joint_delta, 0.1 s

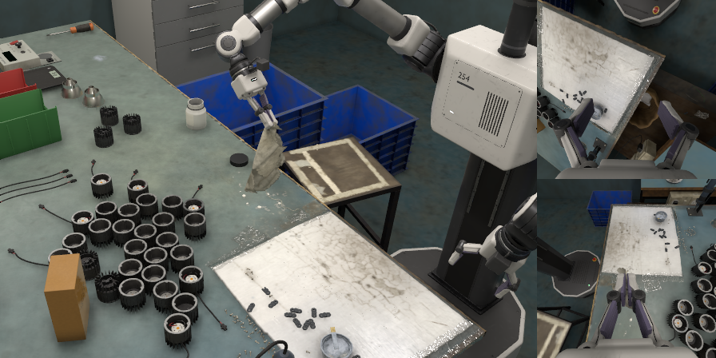R joints 134 24 76 29 -76 58, 603 -283 290, -7 74 -67, 100 9 0, 2. L joints 143 26 101 -1 -45 6, 538 325 210, 0 -34 -94, -34 88 -32, 96. Torso joints 619. Camera 1404 721 1060, -50 -63 -59, -80 60 4

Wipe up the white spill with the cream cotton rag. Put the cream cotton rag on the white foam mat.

R480537429446450509499 L500499499500500500500
